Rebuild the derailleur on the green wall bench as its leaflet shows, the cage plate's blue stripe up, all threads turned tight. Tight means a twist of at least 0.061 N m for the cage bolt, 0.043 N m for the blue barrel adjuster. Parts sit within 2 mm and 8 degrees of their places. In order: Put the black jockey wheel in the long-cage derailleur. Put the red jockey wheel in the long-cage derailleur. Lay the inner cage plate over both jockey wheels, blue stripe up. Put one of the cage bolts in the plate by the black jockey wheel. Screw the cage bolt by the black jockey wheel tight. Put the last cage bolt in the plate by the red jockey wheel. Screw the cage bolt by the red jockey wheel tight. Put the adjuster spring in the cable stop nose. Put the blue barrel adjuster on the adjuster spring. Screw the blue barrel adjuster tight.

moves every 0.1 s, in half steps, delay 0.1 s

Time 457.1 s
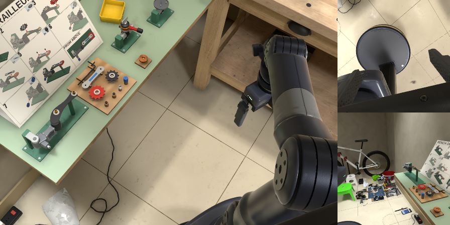C561 R567720373500600501582500557110e558627296

hold
B504498500
B516493500
B530488500
B541483500
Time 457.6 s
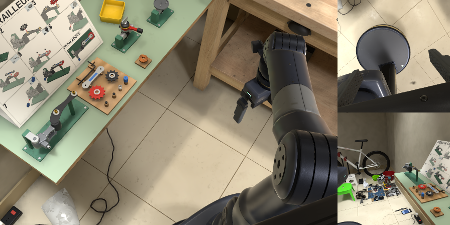C561 R567719377500600501582500557110e557627299

B548480500
B548480500
B544481500
B535485500
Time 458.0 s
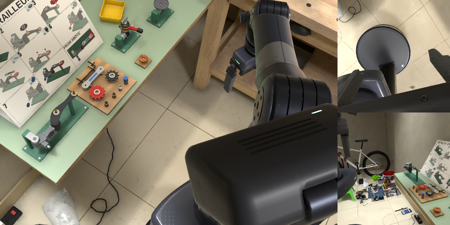C561 R562720400500600501582500557110e553627320

B522491500
hold
hold
hold
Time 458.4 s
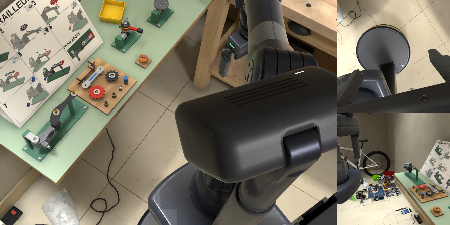C561 R560720409500600501582500557110e550627331

hold
hold
hold
hold
R500504500
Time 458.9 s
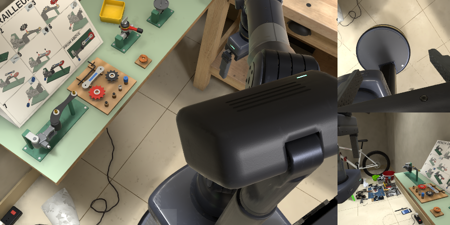C561 R560720408500600501582500557110e550627331

R500516500e500516500
R500532500e500534500
R500544500e500542500
R500552500e500542504
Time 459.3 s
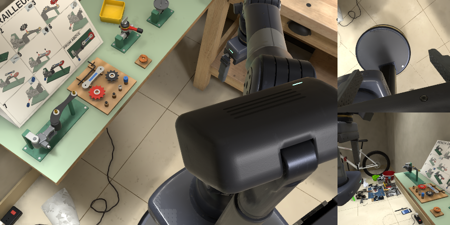C561 R560725408500600501582500557110e550630331

R500548500e501542503
R500542500e500542500
R500538500e501542498
R500540500e500542500
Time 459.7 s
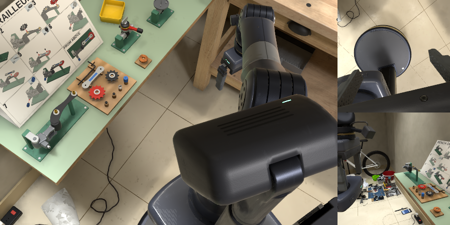C561 R560735408500600501582500557110e551639332

R500540500e500542500
R501540498e500540500
R501538498e500540500
R502534501e499540497
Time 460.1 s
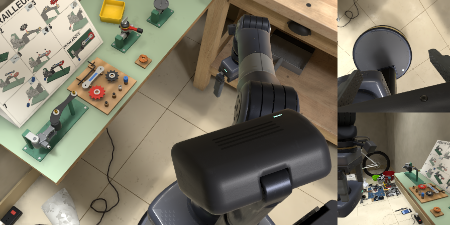C561 R560744408500600501582500557110e551648332

R502522501e498536495
R500510500
hold
hold
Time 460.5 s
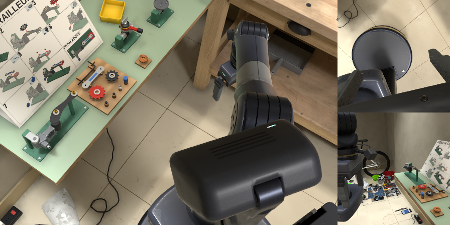C561 R560748408500600501582500557110e550656331

hold
hold
R475504509500498500460
R447506519498494499460
R422510529498490499460
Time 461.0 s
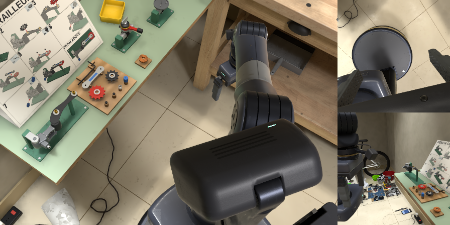C561 R558748409500600501582500558110e551655332

R409512536500488500460
R399514537500488500467
R399514537500488500500
R398514539501488503500
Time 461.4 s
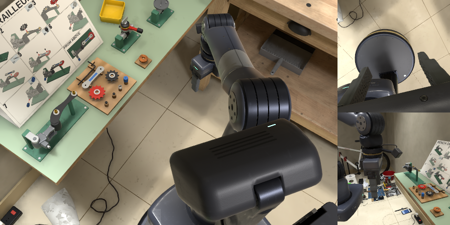C561 R539751415501600500577500564073e550655341

R398514539501488503500
R398516539501488503500
R399516537500488500500
R399516537500488500500
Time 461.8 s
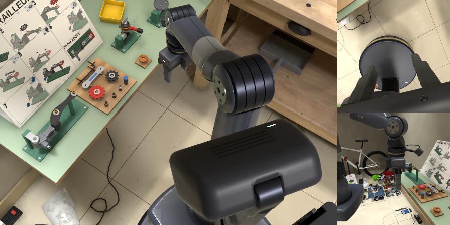C561 R516754423500600500571500571058e543658353

R398518539501488503500
R401520538501488503500
R402522536502488501500
R400524536502488501500
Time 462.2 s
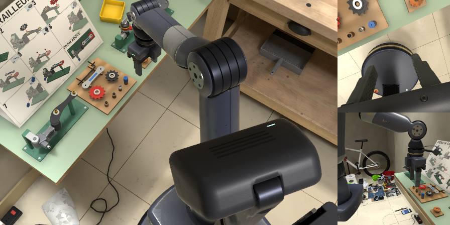C561 R494758431500600500564500577058e532663366

R402528536499488502500
R413534533499488502500
R427538527502490501500
R452534518502492501500
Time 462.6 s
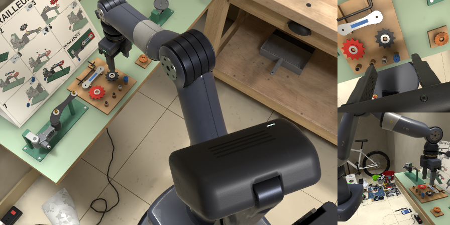C561 R470766439501600499556500583058e516675378

R477530510
R494516503
hold
hold
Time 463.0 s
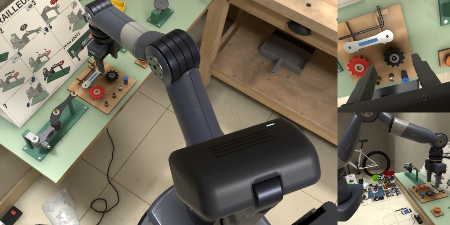C561 R465771441501600500554500584058e513678381

hold
hold
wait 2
R505498498
hold
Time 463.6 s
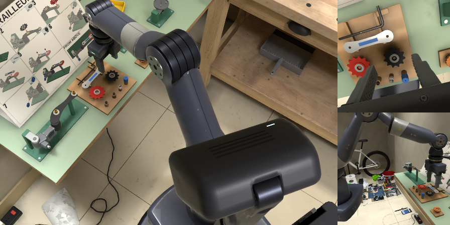C561 R465771441500600500554500584058e513678381

hold
hold
R505520494
R511544488499500502500
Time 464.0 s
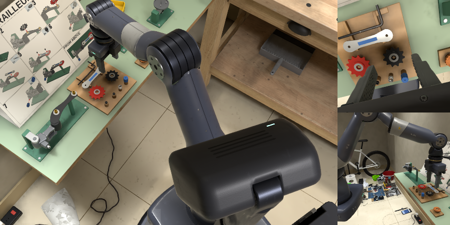C561 R466771441500600500554500584058e514677381

R511550488
R508544493501502503500
R505536496
R503526499500500500500
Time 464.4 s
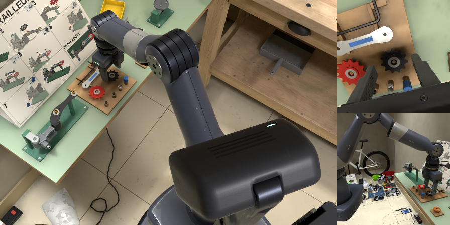C561 R467782439499600500554501584058e513679382

R501514498
hold
hold
R502498501500500500482
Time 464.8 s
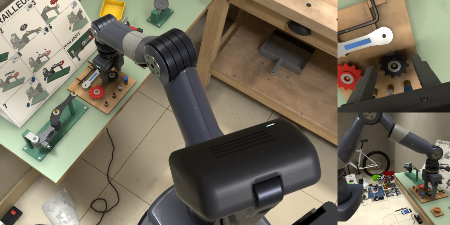C561 R467785439499600500554501584058e512680383

hold
hold
hold
hold
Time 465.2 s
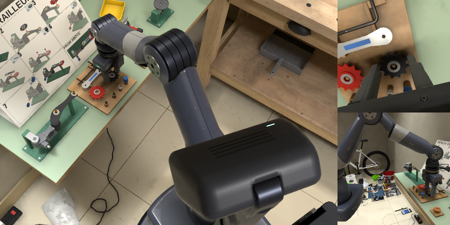C561 R467785439500600500554501584045e512680383

hold
R501498498502500501493
R501498498502500501504
R503498499500500500500
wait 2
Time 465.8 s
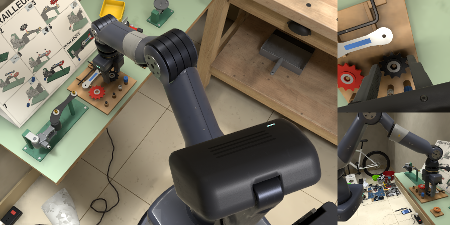C561 R468785439500600500554500584045e512680383

R501498498
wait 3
R501476498
R498452495
R485432481
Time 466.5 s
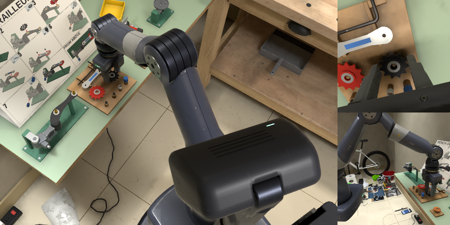C561 R467783439500600500554500584045e513679383

R469424465
R456428450
R448438441
R440450434
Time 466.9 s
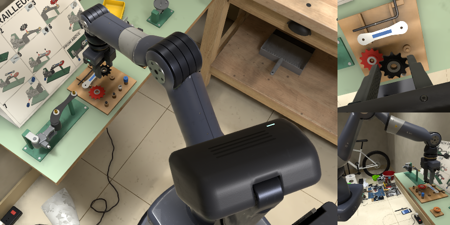C561 R461768432499600500554500584045e514674375

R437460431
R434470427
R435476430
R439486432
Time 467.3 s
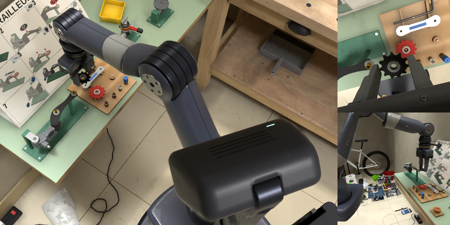C561 R447759416500600500554500584045e510672367

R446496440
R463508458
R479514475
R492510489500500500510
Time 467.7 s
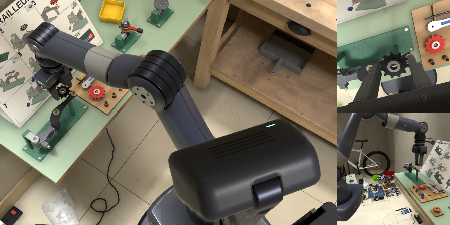C561 R436758403500600500554500584040e505673362

hold
R502498501499500502496
hold
hold
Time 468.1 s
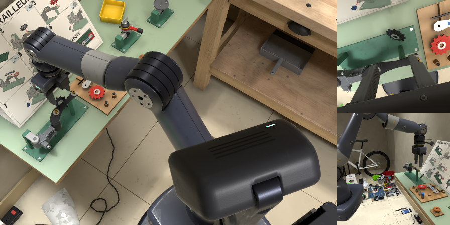C561 R434759402500600500554501584050e504673362

hold
hold
hold
R485506512499500497518
